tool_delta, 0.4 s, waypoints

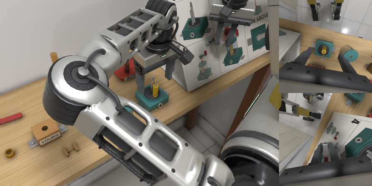R 254 466 656, 0 100 0, -96 0 28, 23. L 48 513 528, 0 100 0, -81 0 -58, 86. Base. Camera 606, 1 73 69, 100 -1 0

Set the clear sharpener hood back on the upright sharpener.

R500500500500500500477 L501566500499500500500 B500500500
